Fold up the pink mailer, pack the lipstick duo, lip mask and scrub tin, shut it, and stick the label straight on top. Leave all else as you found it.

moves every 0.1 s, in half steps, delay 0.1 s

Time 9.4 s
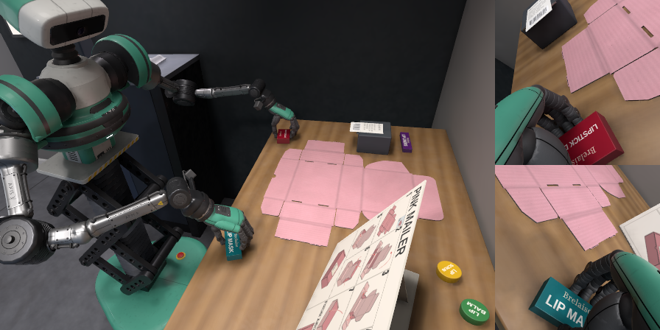C535 R478655390500600500599500514035t516519624i521568625m504569625r487569622l472565609e373613359 L526655526500600500402500518045t516489624i521429625m504428625r487429622l473432609e423616562

R500460500t500518496i500490498 L498462500
R500474500 L498472500
hold
hold
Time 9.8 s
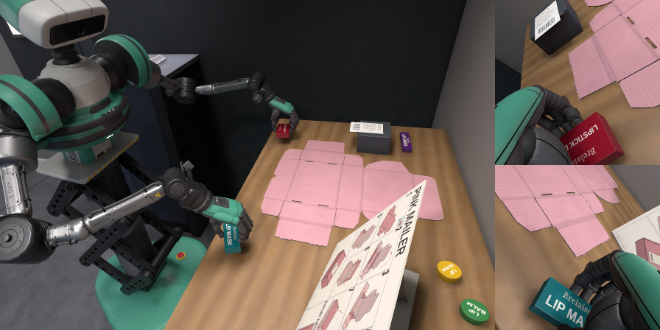C535 R477649390500600500599500514035t516519624i521568626m504569625r487568622l472565609e374612358 L525648526500600500402500518045t516489625i521429625m504429626r487429622l473434609e424614563

R500498500
hold
hold
R498498500t499518496
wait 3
R493498456 L515500534
R488498410 L531500568
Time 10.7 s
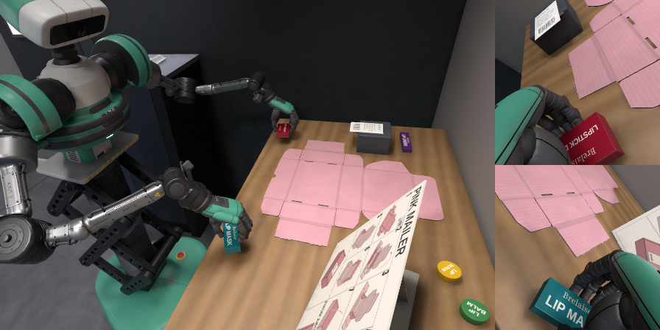C535 R477648390500600500599500514035t516519624i521568626m504569625r487568622l472565609e374612358 L525649526500600500402500518045t516489625i521429625m504429626r487429622l473434609e424614563

R486498383 L539496586
R485500385 L538498584
R485500386 L533504576
R486502393 L526512563
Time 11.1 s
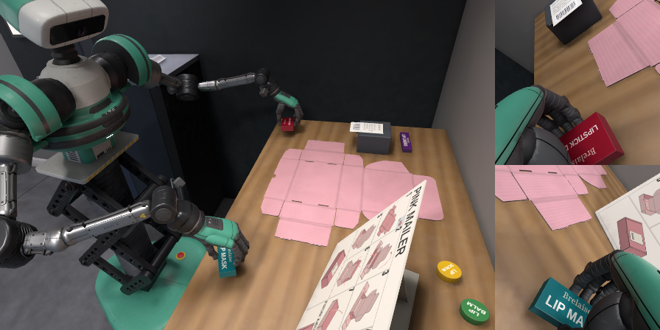C535 R475648370500600500599500514035t516519624i521568626m504569625r487568622l472565609e368607353 L532649541500600500402500519045t516489625i521429625m504429626r487429622l473434609e427611564

R489514418 L519518545
R493528447t498518497r501496499 L512524529
R497536475 L505528515
R500532492 L501526506
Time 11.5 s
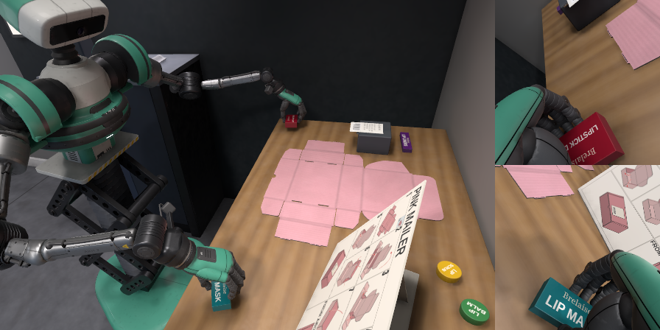C535 R473651352500600500599500514035t516519624i521568626m504569625r487568622l472565609e365605351 L537652551500600499402500519045t516489625i521429625m504429626r487429622l473434609e429610563

R500520500 L500516500
hold
R500500502 L498500500502500500500
hold
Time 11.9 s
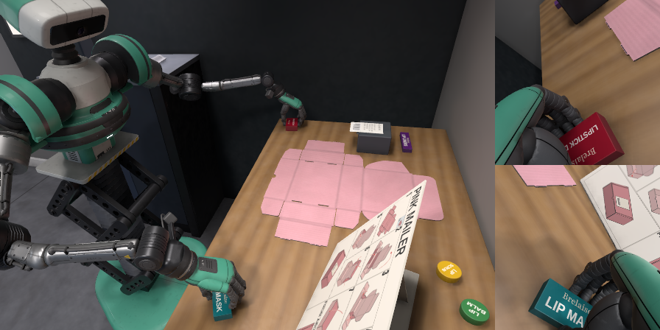C535 R473656351500600500599500514035t515518625i521568625m504568625r488568622l472565609e365606352 L537656552500600499402500518045t516489625i521429625m504429626r487429622l473434609e429610562

hold
Rt500515497i499493498m500496499r500497499 L500498500t499485499i499508499m500505499
Rt500505500i500498500m500499500r500499500 Lt500495500i500503500m500502500r500501500
Rt500499500i500501500m500501500r500501500l500501500 Lt500501500i500499500m500499500r500499500l500499500
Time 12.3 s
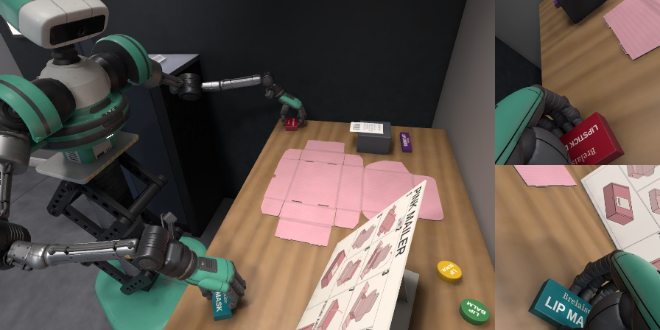C535 R473656351500600500599500514035t515518625i521568625m504568625r488568622l472565609e365606352 L537656552500600500402500519045t516489625i521429625m504429626r487429622l473434609e429610562

Rt500499500m500501500r500502500l500502500 Lt500501500r500498500l500498500
Rt500499500i500502500m500502500r500502500l500503500 Lt500501500i500498500m500498500r500497500l500497500
Rt500498500i500502500m500503500r500503500l500503500 Lt500502500i500497500m500497500r500497500l500497500
Rt500495500i500507500m500506500r500507500l500507500 Lt500504500i500493500m500493500r500493500l500493500
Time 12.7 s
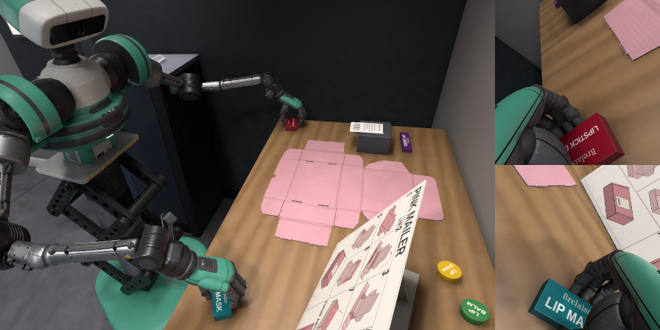C535 R473656352500600500599500514039t515516625i521570626m504570625r488570622l472567609e365606352 L537656552500600500402500518049t516492625i521428626m504428626r487427622l473432609e429610562

Rt500492499i500512500m500511500r500512500l500515500 Lt500508500i500486500m500486500r500487500l500483500
Rt500496500i500511500m500510500r500510500l501513500 Lt500511500i500483500m500483500r500484500l500479499
Rt500499500 Lt499513499i500482499m500482499r500483500l500481496
Rt500501500l500505500 Lt500512498i500483499m500483499r500483500l500486495
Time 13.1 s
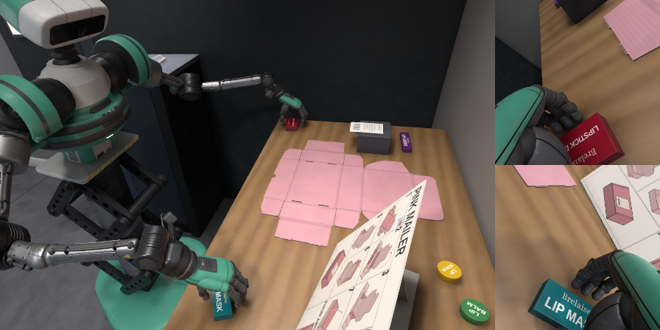C535 R473656351500600500599500514057t515509624i521581626m504581625r488581622l472581610e365606352 L537656552500600500402500518072t516500625i521413626m504413626r487414622l473414610e429610562

Li500487498m500486499r500485500l500491496
Lt500504499
Ll499494497
Li500497499m500499500
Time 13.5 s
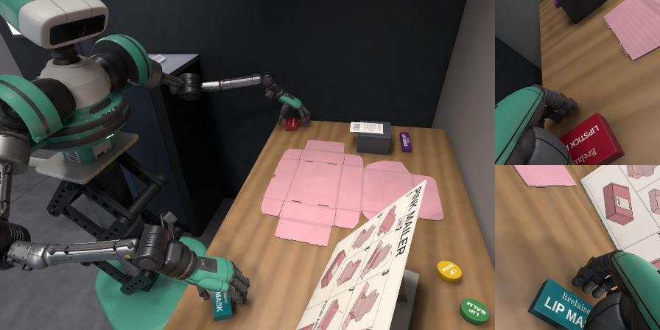C535 R473656351500600500599500514058t515511625i521583626m504583625r488583622l472586610e365606352 L537656552500600500402500518096t515512623i521397625m504395625r487394622l473399604e429610562

hold
hold
hold
hold
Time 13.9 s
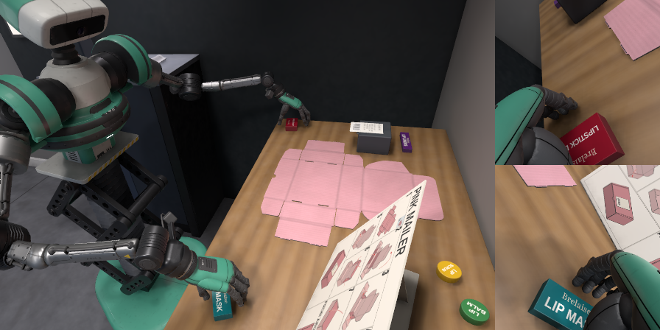C535 R473656351500600500599500514058t515511624i521583626m504583625r488583622l472586610e365606352 L537656552500600500402500518096t515512623i521396625m504394625r487393622l472396602e429610562

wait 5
R500496500 L500496500
R500476500 L500478500
R500452500 L500456500
R507434506e505476487 L503438496
R517432518498502498500 L505434487499500496500
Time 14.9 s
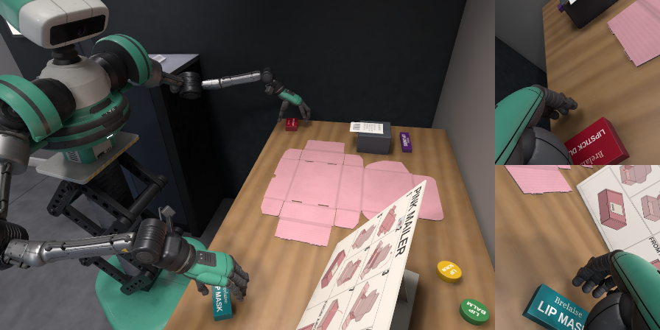C535 R473651351501600500599500514058t515511624i521583626m504583625r488583622l472586610e365605351 L537652552500600500402500518096t515512623i521396625m504394625r487393622l472396602e430609563

R542452542496508491500 L517448457498504491500
R570478568495514485500 L528470426499506485500
R587498584494516480500 L537488402500508482500
R592502589494516478500 L541498392499510477500
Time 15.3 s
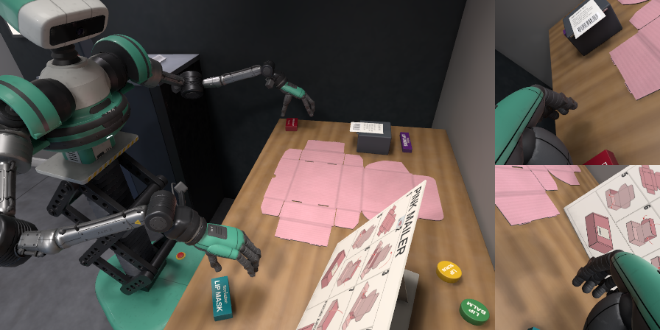C535 R483641361507600497599493507058t515511624i521583626m504583625r488583622l472586610e371604352 L541641541507600500402507521096t515512623i521396625m504394625r487393622l472396602e432608562

R591504593492516478500 L541500390499510477500
R591504593492516478500 L540500390499510477500
R591504591492516478500 L540500390499510475500
R591506591492518478500 L539500392499510475500
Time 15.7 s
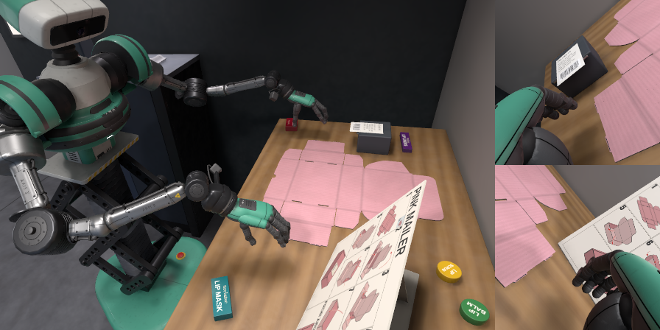C535 R502642379521597491598479497058t515511624i521583626m504583625r488583622l472586610e385611363 L550641518523597498406522528096t515512623i521396625m504394625r487393622l472396602e436613552

R591506591492518478500 L541500392499510477500
R591504593492516478500 L541500392499510477500
R591506593492516478500 L541502392499510475500
R587506590492516478500 L538504396499508477500
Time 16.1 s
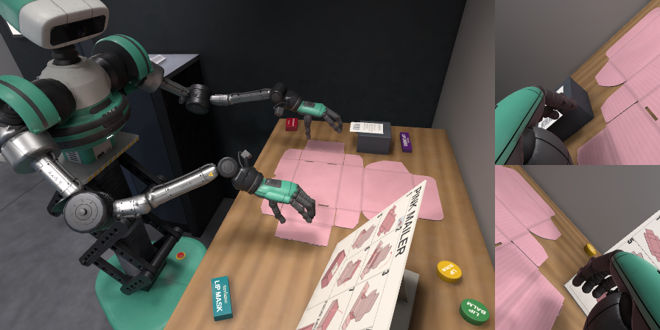C535 R522643398533593483593465487058t515511624i521583626m504583625r488583622l472586610e400615381 L559641496538593495413537534096t515512623i521396625m504394625r487393622l472396602e441615539

R572514574492514480500e558472596 L529514420500506482500
R554526554493510484500e544466573 L517526446501504488500
R529538529e528474541 L507538477499502494500
R508546510e513488517 L502542492
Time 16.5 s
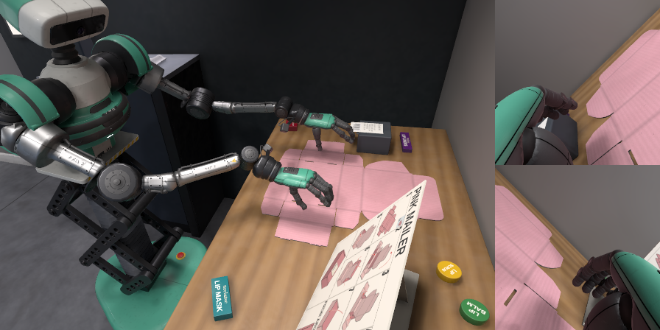C535 R536646411542588476586454480058t515511624i521583626m504583625r488583622l472586610e412610400 L565644481547588493419546537096t515512623i521396625m504394625r487393622l472396602e445615526

R498532498e504496503 L500528502
R498512500
hold
hold
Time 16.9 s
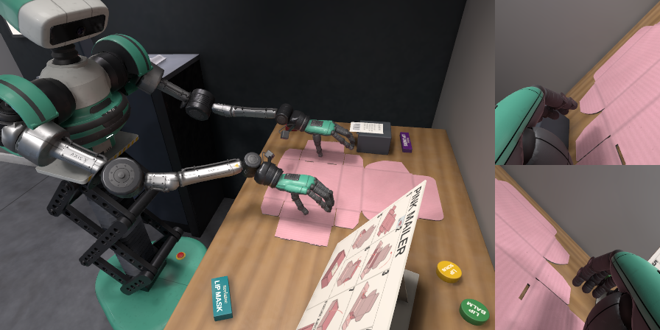C535 R536651411542587476586453480058t515510624i521583626m504583625r488583622l472586610e414608402 L565649480548588493420547537096t515512623i521396625m504394625r487393622l472396602e445615525

hold
hold
R500502498
hold
hold
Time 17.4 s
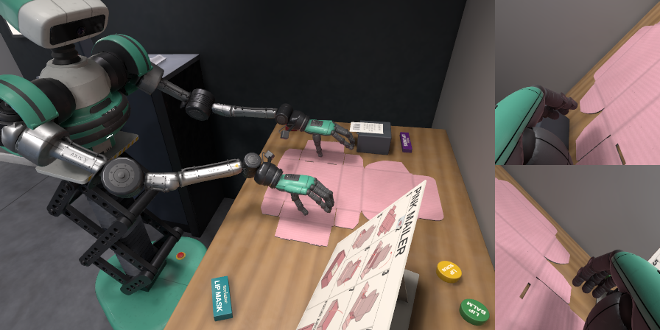C535 R536652411542587476586453481058t515511624i521583626m504583625r488583622l472586610e414608402 L565649481548588493420547537096t515512623i521396625m504394625r487393622l472396602e445615525

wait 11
L500500500
R500502500 L500502500
R500504500 L500506500
R500506500 L500508500
R500506500 L500508500
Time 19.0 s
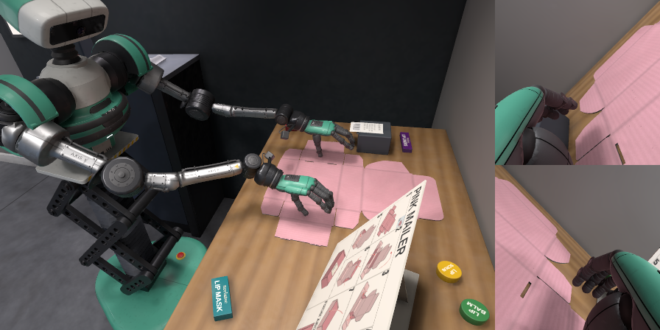C535 R536652411542588476586453480058t515511624i521583626m504583625r488583622l472586610e414608403 L566650481548588493420547537096t515512623i521396625m504394625r487393622l472396602e445615524

R498506500 L500506502
R498506498 L500508502
R500508498 L500510502
R500508498
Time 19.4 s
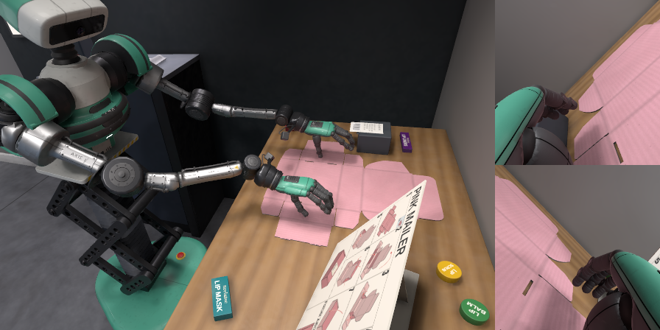C535 R536653411542587476586453481057t515511624i521583626m504583625r488583622l472586610e414608403 L565650481548588493420547537096t515512623i521396625m504394625r487393622l472396602e445615524

hold
R498508498 L498512502
R484508497 L485512501
R470508498t501497500 L471512502
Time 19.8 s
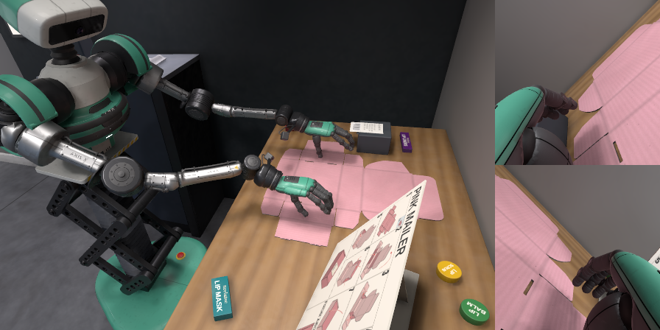C535 R536653411542587476586453481056t515512624i521583626m504583625r488583622l472586610e414608403 L565650481547588493420547537096t515511623i521396625m504394625r487393622l472396602e445615524

R457508499t500495500 L457510501
R449506500t500493500 L449510500t503507498
R443506500t500492500 L445512501t504508497
R441506500t500491500 L445512501t504508497
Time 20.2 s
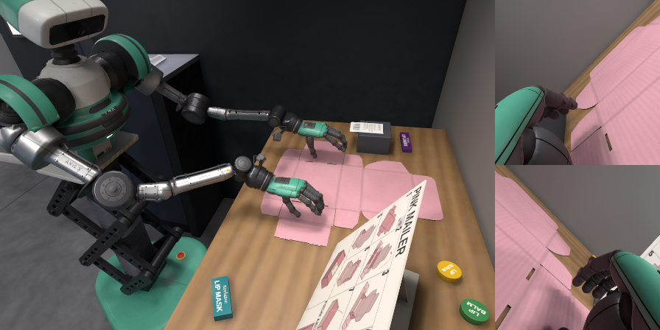C535 R530654411542587476586453481053t515515624i521583626m504583625r488583622l472586610e407615396 L559651481548588493420547537096t513508624i521396625m504394625r487393622l472396602e439621528

R441508500t500491500 L440512502t505509497
R439508499t500491501 L438512501t504508497
R434508501t500490501 L436514501t503507498
R433508500 L435512499t503505498
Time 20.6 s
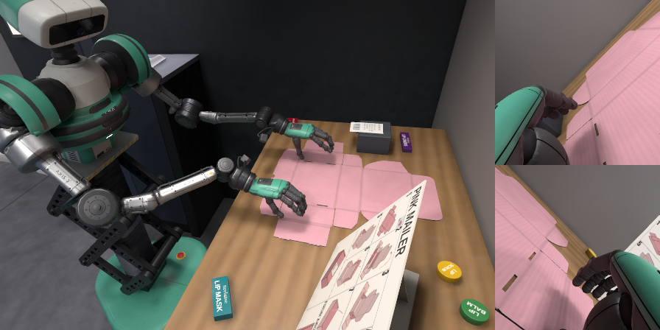C535 R516654411543587476586453480055t515513624i521583626m504583625r488583622l472586610e398621389 L546651481548587493420547537096t514510623i521396625m504394625r487393622l472396602e429628533

R434506501t500494500 L435510499500502500500t502504499
R436508501 L436510501t503503499
R438508501t500495499 L440510502t503503500
R440506502 L443512500t504502500
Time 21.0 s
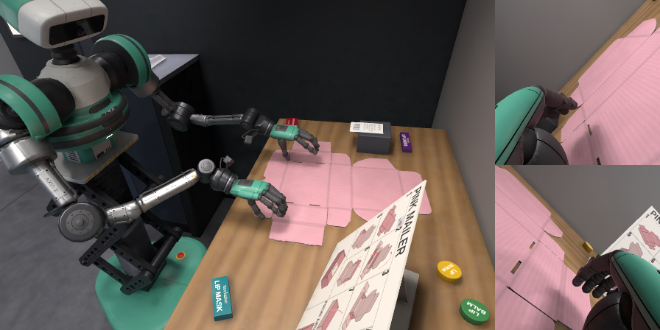C535 R503654412543587476586453480058t515511625i521583626m504583625r488583622l472586610e388625383 L534651481548587493420547538096t514509622i521396625m504394625r487393622l472396602e419632538

R443506500t499494499 L445512499t505504499
R447506499 L447512499t507506498
R453506500 L453512500t506507498
R461506500 L461512500t505507499
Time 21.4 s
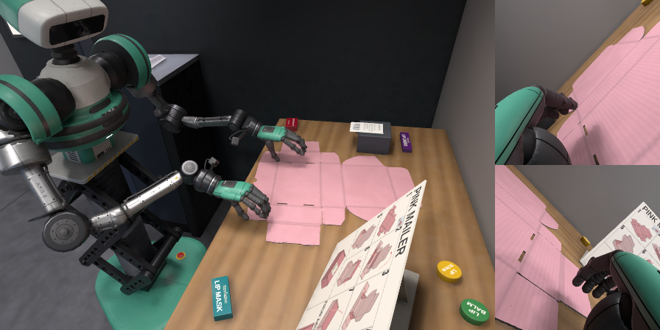C535 R492654412543587476586453480058t515511624i521583626m504583625r488583622l472586610e379628379 L523652481548587493420547538093t515502624i521396625m504394625r487393622l472396602e410635540

R478506499 L475512501t503507499
R492506500 Lt503507499
Rt500494501
hold
